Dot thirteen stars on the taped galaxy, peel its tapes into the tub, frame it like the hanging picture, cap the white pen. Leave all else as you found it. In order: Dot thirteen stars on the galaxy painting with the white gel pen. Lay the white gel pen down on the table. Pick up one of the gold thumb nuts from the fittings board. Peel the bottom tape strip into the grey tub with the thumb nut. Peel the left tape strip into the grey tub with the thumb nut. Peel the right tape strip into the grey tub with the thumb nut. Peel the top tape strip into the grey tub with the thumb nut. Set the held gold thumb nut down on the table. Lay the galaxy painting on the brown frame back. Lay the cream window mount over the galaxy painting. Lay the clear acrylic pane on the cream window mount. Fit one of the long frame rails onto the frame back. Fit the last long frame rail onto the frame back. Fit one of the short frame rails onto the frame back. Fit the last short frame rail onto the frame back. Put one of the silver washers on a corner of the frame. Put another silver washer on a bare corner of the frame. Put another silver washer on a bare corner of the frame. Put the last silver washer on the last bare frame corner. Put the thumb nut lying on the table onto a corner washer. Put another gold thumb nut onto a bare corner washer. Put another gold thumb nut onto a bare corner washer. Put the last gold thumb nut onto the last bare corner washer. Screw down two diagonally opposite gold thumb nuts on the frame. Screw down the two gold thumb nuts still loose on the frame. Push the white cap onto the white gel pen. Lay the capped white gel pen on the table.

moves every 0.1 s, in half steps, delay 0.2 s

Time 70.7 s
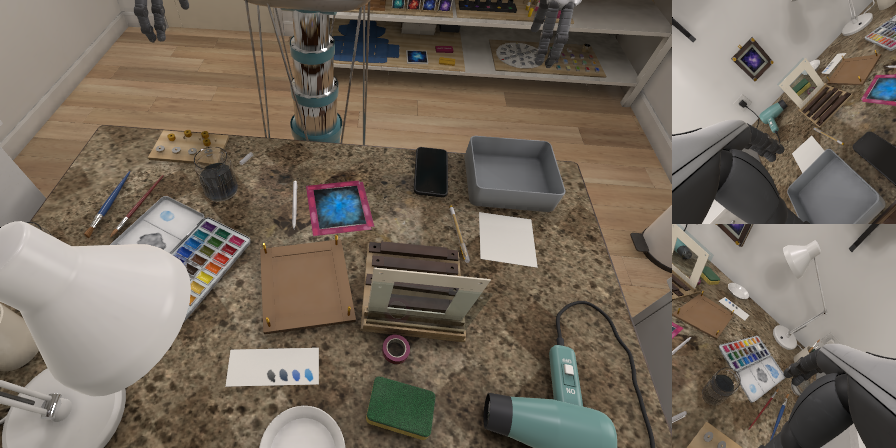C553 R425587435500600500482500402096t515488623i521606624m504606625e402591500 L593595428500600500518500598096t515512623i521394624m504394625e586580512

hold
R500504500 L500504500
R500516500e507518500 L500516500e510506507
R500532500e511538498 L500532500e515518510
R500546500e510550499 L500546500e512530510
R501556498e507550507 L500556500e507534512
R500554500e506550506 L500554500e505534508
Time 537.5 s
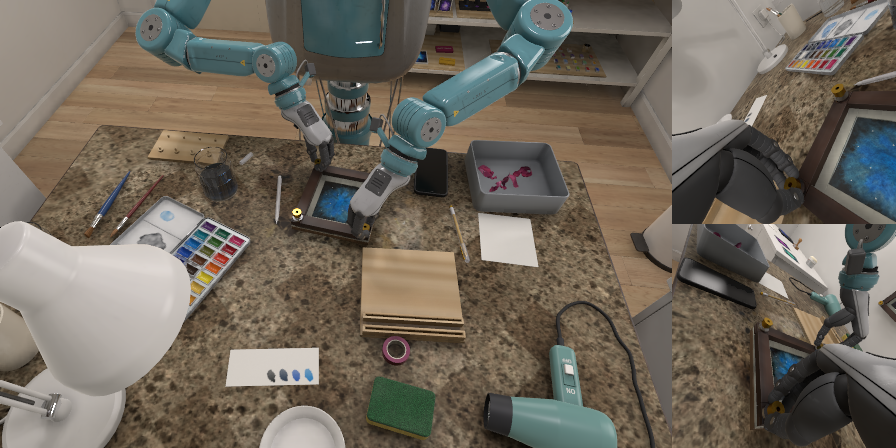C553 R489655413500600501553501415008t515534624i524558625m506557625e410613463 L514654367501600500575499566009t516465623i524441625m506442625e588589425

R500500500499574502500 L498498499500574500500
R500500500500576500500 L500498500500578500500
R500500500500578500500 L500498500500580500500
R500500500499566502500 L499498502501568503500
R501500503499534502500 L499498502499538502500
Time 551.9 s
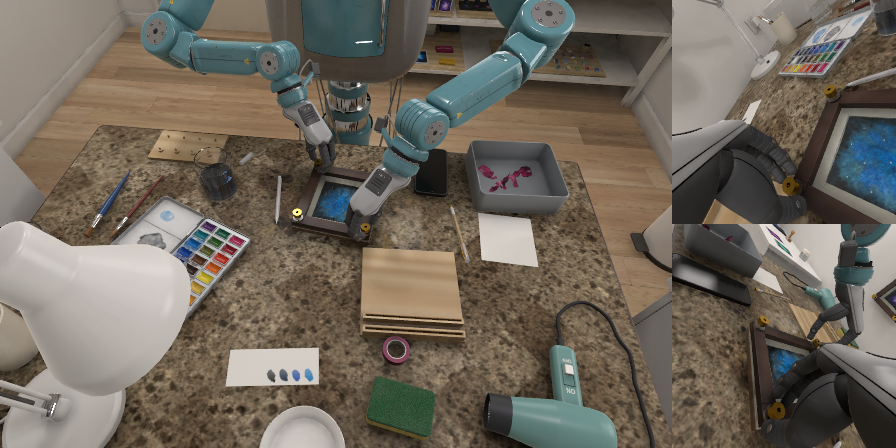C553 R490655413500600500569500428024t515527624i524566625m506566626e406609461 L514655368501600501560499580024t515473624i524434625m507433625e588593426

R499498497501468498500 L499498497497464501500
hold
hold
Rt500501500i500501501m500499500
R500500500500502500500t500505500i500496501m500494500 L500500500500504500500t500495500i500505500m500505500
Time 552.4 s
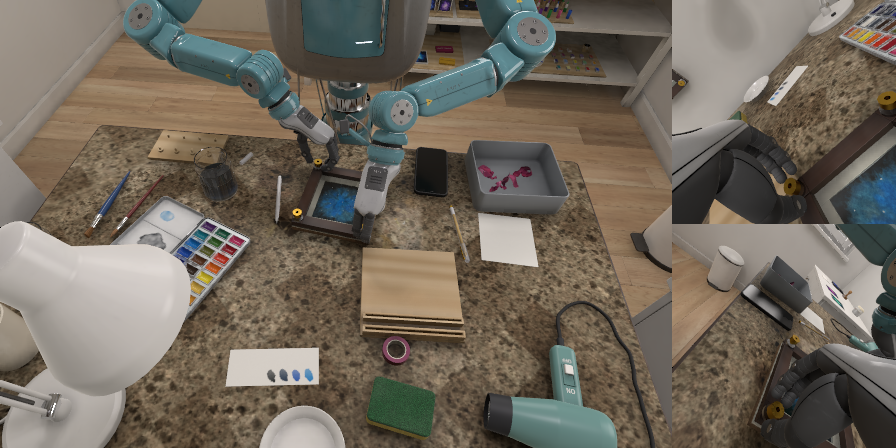C553 R489655413500600500591500460024t515527624i524566625m506566626e405604458 L514654368500600500524500597024t515473624i524434625m507433625e584597427

R502500501500504500500t500505500i500496500 L500500500500506500500
R502500501500506500500t500505500i500493500m500494500 L500500500500506500500i500505500m500505500
R500500500500506500500t500505500i500493500m500494500 L500500500500506500500t500496500i500505500m500505500
R500500500500508500500t500499500i500494500m500494500 L501500498500508500500t500496500i500505500m500505500
R500502500500516500500i500493499m500499499 L501500498500516500500t500501500i500506500m499500500
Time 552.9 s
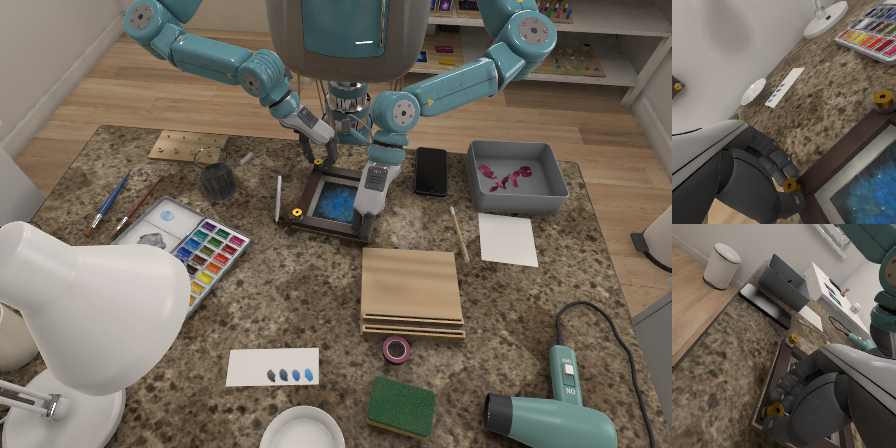C553 R490655413500600500590500456013t515532625i524560626m507559626e405605458 L514654368500600500528500596014t515468624i524440626m507439625e585597427

R499504502502544501500t500507498i499497499m500496498 L502502501503544499500t500496499i499502499m499502499
R499502502502574501500t502518495i499494498m499493496 L502504501503574499500t501486495i498505497m499506497
R500500500500584500500t503525491i498492496m499489494 L503502499500582500500t502478492i498509496m500510496e517464492
R500500500498580499500t504525491i498490496m499487494 L504500498499578502500t502477491i498510496m500510495
R500500500497576501500m499487494 L502498497499576502500t500479492i498511496
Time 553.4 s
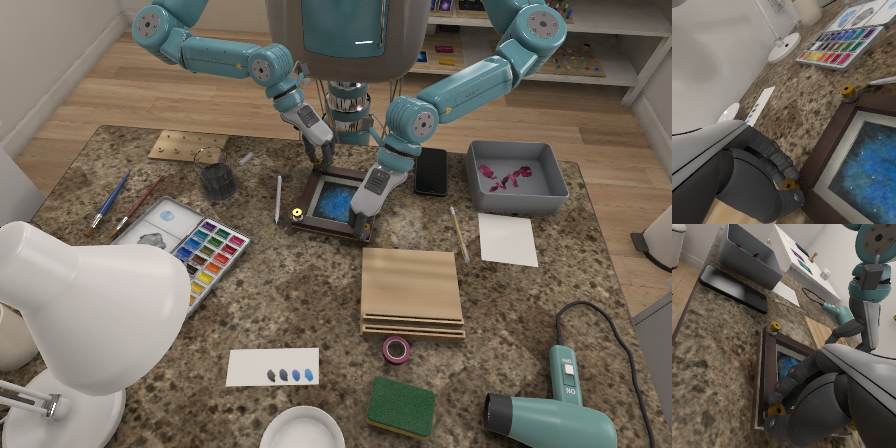C553 R490655413500600501567501426009t514533624i524556625m506558626e407609461 L514655368501600501562499578009t516466624i524442625m506441625e588594426

R498498499499576502500 L500498496500574500500
R499498497500576500500 L499498497500574500500
R501500498500576500500 L499498497500576500500
R500500500499576502500 L501498498500578500500
R499500502499558502500e557516494 L500498500501560503500
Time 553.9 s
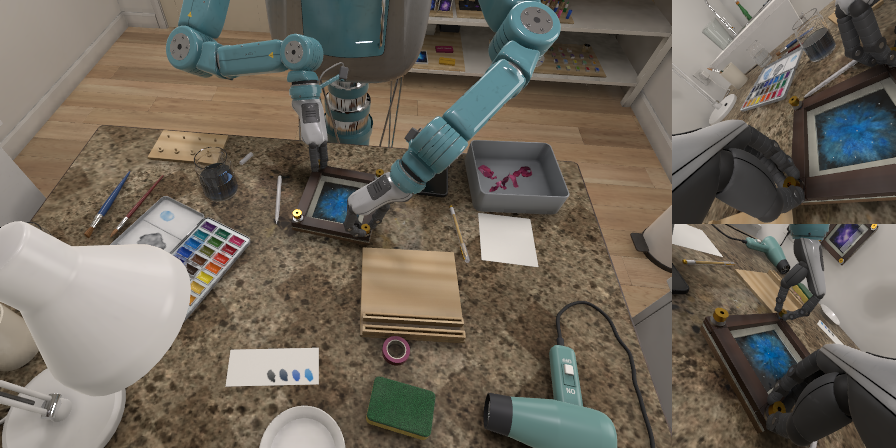C553 R490655413501600500504500400007t513536624i525556625m506558626e419621464 L514655367501600500598499522007t518464624i524442625m506442624e583592424

R499500502500528500500 L499498502499530502500
Rt507522492i497489496 Lt497484494i498510496m500507497
Lt496487495i498508497m500505498
hold
hold
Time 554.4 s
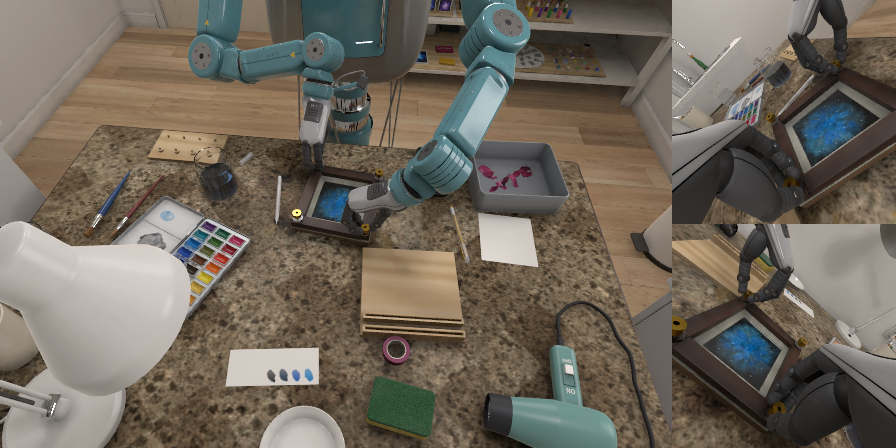C553 R490655413500600500471500404006t513536624i524556625m506558626e431625464 L514655367500600500599500488008t517464624i524442625m506441625e569591422

Lm500507497
L500496500
hold
Lt498486495m499507497
Rt507522491i497489495 Lt498487495
hold
Rt505516495i498492497m500491496 Lt498491497i499506498m500505498
R500500500500498500500t501505499i499498500m500497499 L500498500500498500500t500497499i500502499m500501499
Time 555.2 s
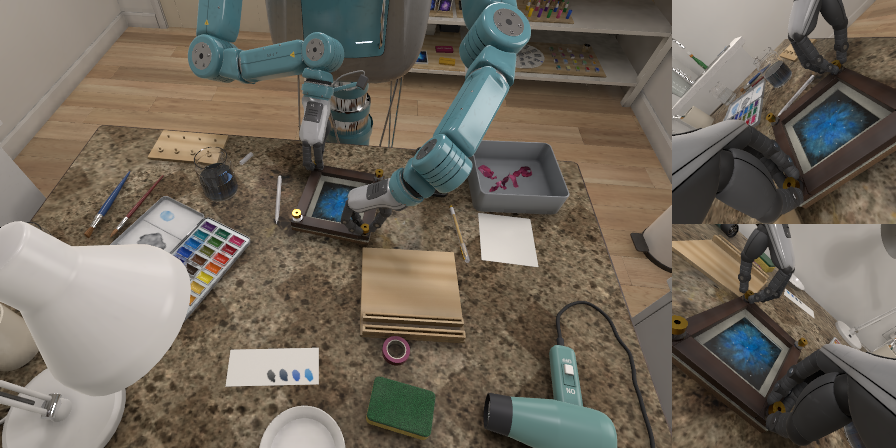C553 R489655413500600500471500404006t514535624i525556625m506558625e430625464 L514655367500600500599500488008t516464623i524442625m506441625e569591422

R500498500500494500500t500499500i500501500m500501500 L498498499500494500500t500501500i500499500m500499500
R500500500502492501500t500499500i500501500m500502500 L497498501500492500500t500501500i500498500m500499500
R500500500502486501500t500499500i500502500m500502500 L500498500500486500500t500502500i500498500m500498500
R500500500500462500500t500498500i500502500m500502500 L502500501501460498500t500502500i500498500m500498500
R500500500498436499500t500494500i500507500m500506500 L500502500501436498500t500505500i500494500m500495500e574498510
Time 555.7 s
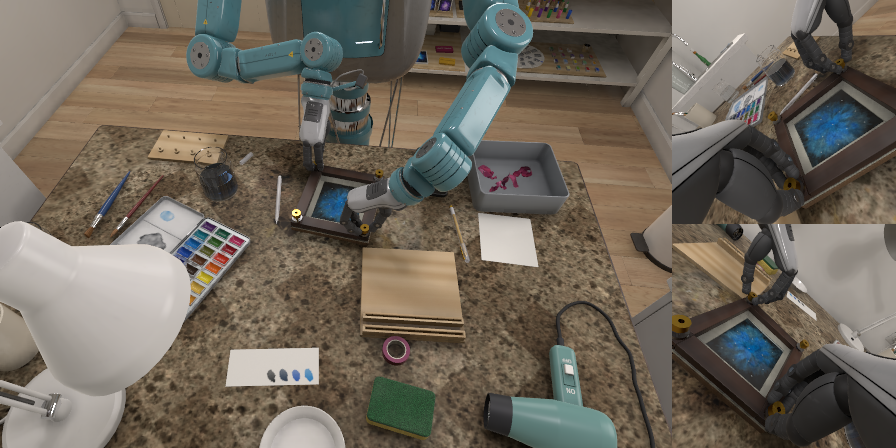C553 R490655413500600500476500403011t513533625i525558626m506560626e429624464 L514654367500600500600500492012t515467624i524440625m506439625e572592422

R499500502500426500500t501492499i499508499m500508499 L499500502500426500500i499494500
R498498499500426500500t501496500i499506500m501505500 L499500502501426503500
R498500499501426498500t501499500m501501500e438456496 L498500503501426503500i500499500e537502512
R500500500501428498500 L498500503501428503500e521524516
R498498499501450498500 L500498500499448502500
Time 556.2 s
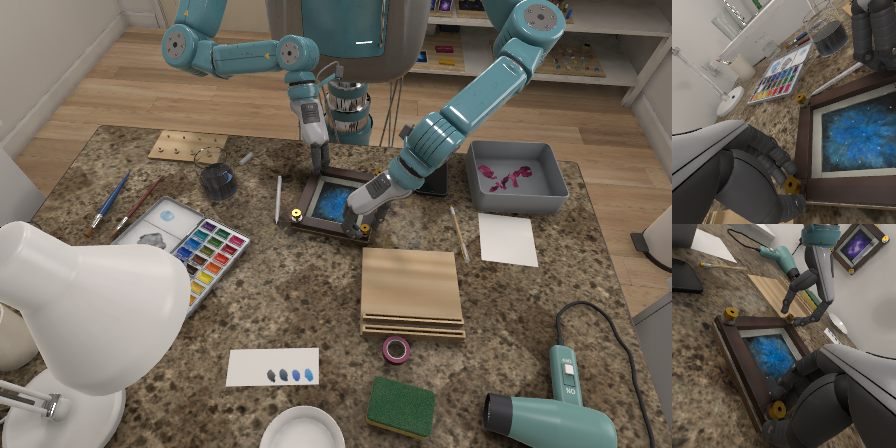C553 R489655413499600500533500406025t514526624i524566625m506568626e413616464 L514654367501600500588499548023t515472624i523433625m506434625e587591425

Rt501500500 Lt500501501
R500500500498496499500
hold
R500500500500500500500
hold
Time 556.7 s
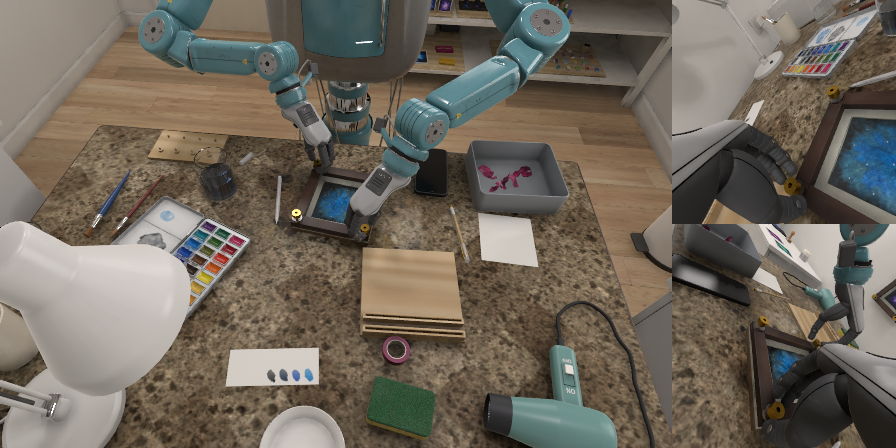C553 R489655413500600500559500419024t515527624i524567626m507567626e408613463 L514654367500600500570500572024t515473625i524434625m506434625e589593427

hold
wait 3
L499502502
hold
hold
hold
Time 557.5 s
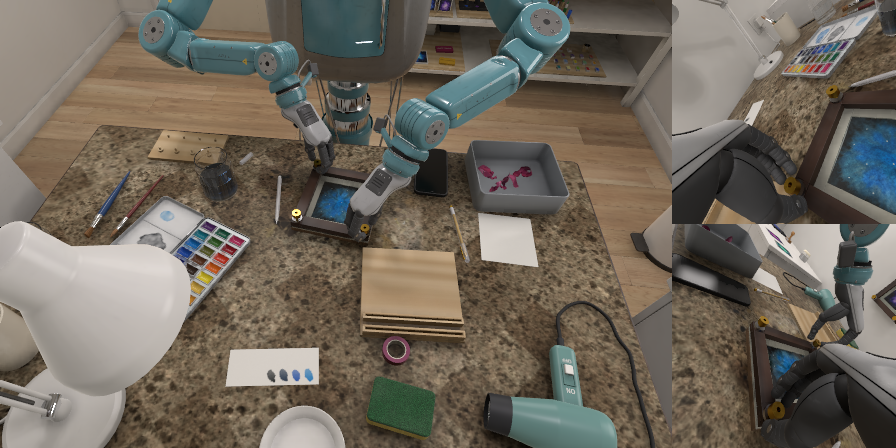C553 R489655413500600500559500419024t515527624i524567626m507567626e408612463 L514654368500600500570500572024t515473625i524434625m506434625e589593427

R500500500500502500500t500505500i500494500m500495500 L498500499500502500500t500494500i500504500m501504500
R500500500500504500500 L498500499500504500500i500505500m501505500
R500500500500506500500t500505500i500493500m500494500 L498500499500504500500t500494500i500505500m500505500
R500500500500506500500t500504500i500493500m500494500 L501500498500506500500t500494500i500505500m500505500
R502500501500508500500t500504500i500494500m500494500 L501500498500508500500t500497500i500505500m500501500
R502500501500516500500t500500499i500496499m500498499 L500500500500516500500t500500499i500505500
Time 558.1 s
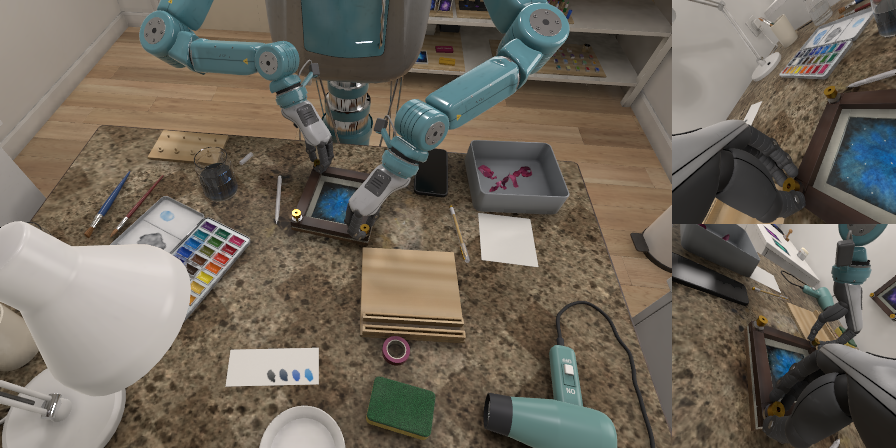C553 R489655413500600500557500418013t515532624i524560626m507561626e409613463 L513655367500600500572500570014t515467625i524439625m507438626e588593426

R500502500500538500500t501509497i499495498m499496497 L502502501501538498500t500494498i499502499m500503499
R499502502500562500500t502518493i498492496m499492495 L503502499501562498500t501485495i498505498m499508497
R502500501500574500500t503524491i497490495m499489494 L503500499500574500500t501481494i498507497m499510496
R500500500500576500500t504520493i497491496m500490496e566532497 L503500499499576502500t501480493i498510497m499510496
R500498500500576500500t506517494i498493497m500491496 L503500499500578500500t499483494i499509496m500508496
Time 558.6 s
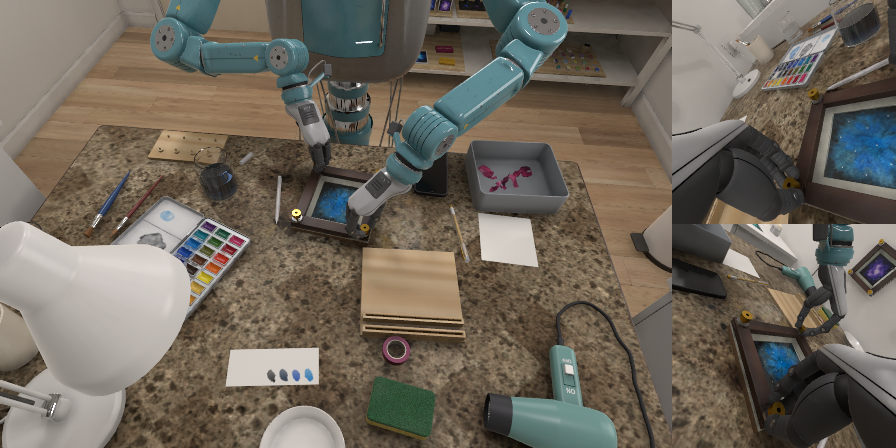C553 R489655413500600500526500403008t513535623i524556625m506559625e417620465 L514655367501600501591499542009t517464624i524441626m506440625e584593425

R500498500500572500500t508519493i498492497m499489495 L503500499500572500500i498510496
R500498500501546503500t509521492i498491497m499488494 L502498501499546502500
R500498500501518503500m499487494 L502498501500518500500t498485494i498509497m500508497
hold
Lt498482493i498510496m500509496
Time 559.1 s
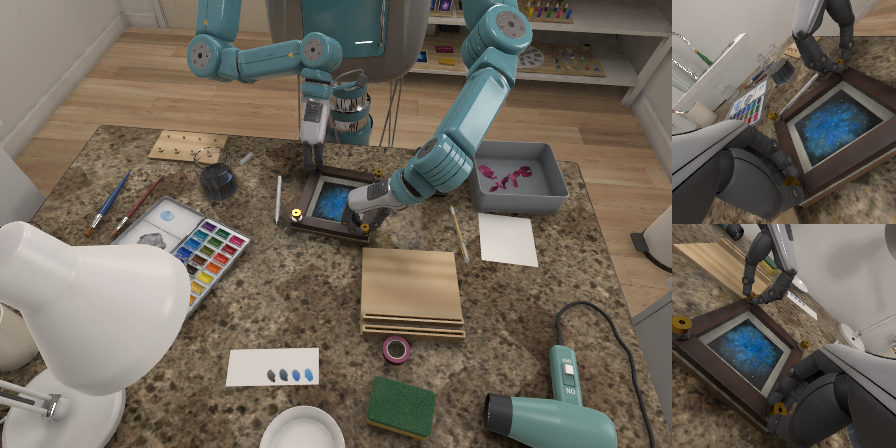C553 R489655413500600500471500404008t512535623i524555625m507560625e431625464 L514655367499600501599501488008t517463624i524441625m506441625e569592422

L500498500498500499500t498480492i498512496m500510496
Rt504518494i498494498m499488495 Lt498478491i498513495m500511495
Rt502519493i498494497m499487494
Ri498493497
Rt502521492i498491496m498485493
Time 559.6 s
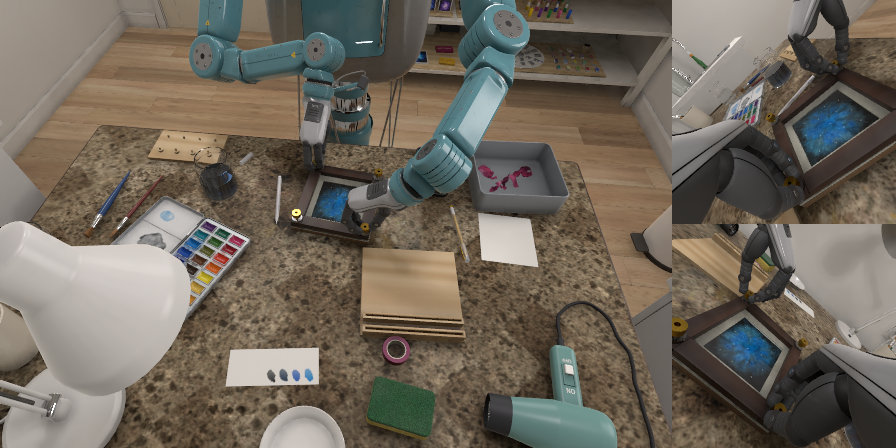C553 R490655413500600500471500404006t517536623i524554625m507560625e431625464 L514655367500600500599500488007t517463624i525441625m506441625e569592422

Rt501521492
hold
hold
R499498502t501520492i498494498m501485493
R496498502500498500500t500510497i499497499m501492497 Lt498489496i498506498m500505498
R492498502t501500500i501500500m499500500 L498498503500498500500t500501500i500501500m500501500
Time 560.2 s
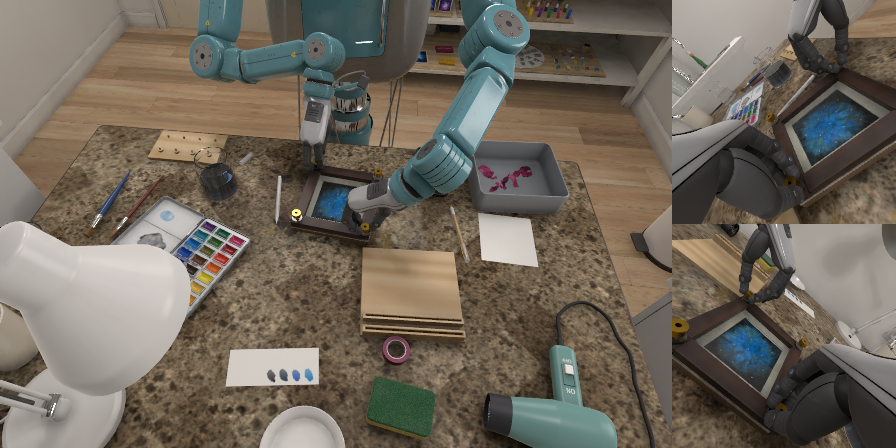C553 R490655413500600500471500404005t517537623i523553624m504560625e431625464 L514655367500600500599500488007t517463624i525441625m507441625e569592422

R492498502500496500500t500499500i500500499m499500500 L498498503500494500500i500499500m500499500
R494500501500492500500t500499500i500501500m499501500 L499500502500492500500t500501500i500499500m500499500
R497500501500476500500t500498499i499502499m500501499 L500500500500476500500t499501500i500498500m500498500
R500500500500448500500t500498500i500503500m500502499e446478498 L500500500500448500500t499502500i500498500m500497500
R500500500500430500500t499494500i500510500m500506499 L502500501500430500500t498507499i499494499m500494499
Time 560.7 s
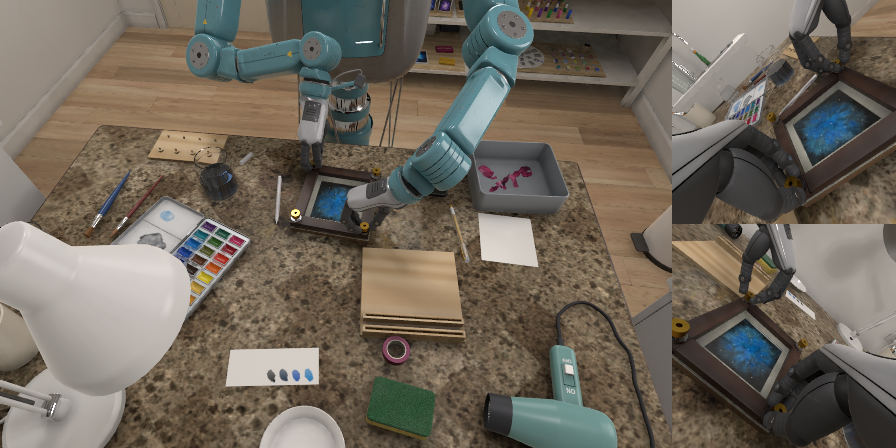C553 R488655413500600500475500403009t517535624i524555624m505562626e429625465 L514655368500600500600500492012t518466624i525439626m507439626e571592423

R499500502501424498500t499494501i500511501m501505500 L501500503500424500500t498506499i499494499
R500500500501422498500i500508501m502502500 L498502503500424500500t498505500i498495499m500497500
R498498499501422498500t499498500i500503501 L498500503501422503500i499499500e531506511
R498500499500436500500t499499500 L497498501501434503500
R500500500498466499500 L499498497499464502500i500502501
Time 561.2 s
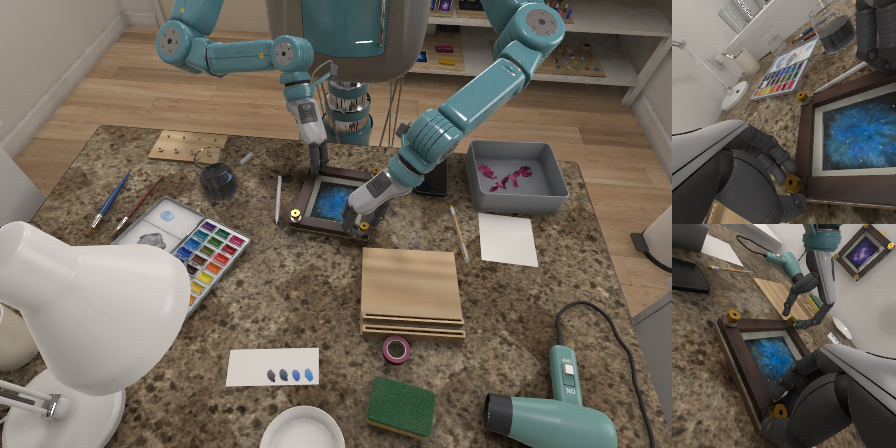C553 R488655413499600500540500408024t516528624i524566625m506567625e410615464 L514655368501600500584499554025t516473624i524432625m507433625e588593426

R500500500501490498500
hold
R498500499500500500500
R500500500
R500500500t500505500i500495500m500495500 L499500502t500495500i500506500m500505500
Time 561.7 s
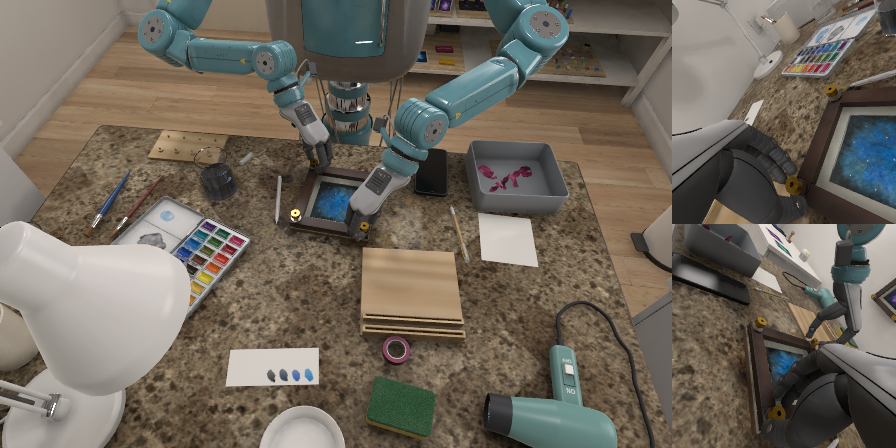C553 R488655413500600500559500419024t515527624i524566625m506566625e408613463 L514654368500600500570500572025t515473624i524434626m507433625e589594427

R497500501500504500500 L498500503500502500500
R494500501500506500500i500494500m500495500 L498502503500506500500t500495500i500506500m500506500
R497500501500506500500t500504500i500494500m500495500 L499502502500506500500t500496500i500506500m500506500
R500500500500506500500t499504500i500494500m500495500 L500500500500508500500t500496500i500506500m500506500
R500500500500510500500t499499500i500494500m500497500 L502500501501510498500t500496500i500502499m500500499
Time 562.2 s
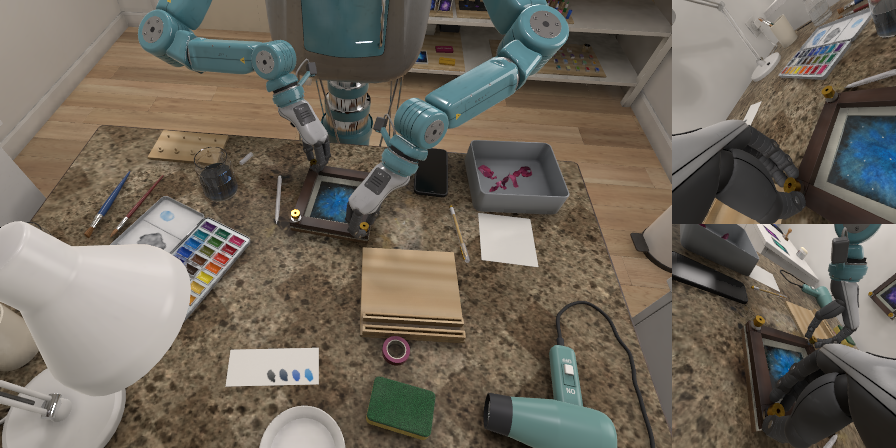C553 R487655413500600500557500418013t516532624i524560626m506561625e407613464 L513655368500600500572500570013t516468624i524441626m507439626e589594427

R502502501500524500500t500504499i499497499m500498499 L503502502501522498500t500493498i499505498m499504498
R504502500500548500500t501514496i498495498m499494497e533524500 L504502500503548499500t501484494i498509496m499508495
R506500499500568500500t502522492i498492496m499490495 L506500499502568501500t501484494i498510496m499510496
R506500499500576500500t503524491i498491496m499489494 L507500497500576500500t500484494i497511496
R507500500500576500500t505524491i498490496m500487494 L507500497499576502500t499482493i497512496m500509496
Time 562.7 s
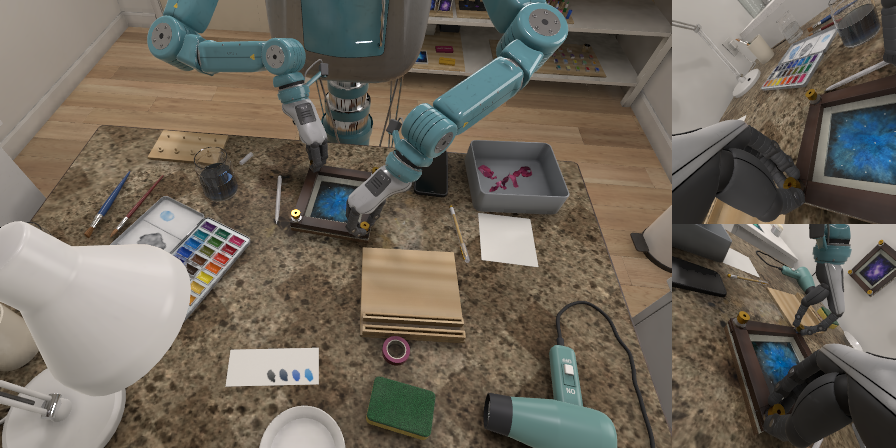C553 R488655413500600500534500406009t514533624i523556625m506559626e411616464 L514655368501600501587499549009t517465624i524442626m506441625e588593426

R506500499500576500500t506522492e578528493 L505498496499578502500t498480492i497512496m500510496
R506498499500562500500m499486494 L504498498499564502500t496483493m500508496
R503500499499534502500t509522491i498492497 L502498501500534500500t494488496i498511496m500505498
Rt512523492i499494498m498485493
R500498500 L500498500498502499500t494485494i498513495
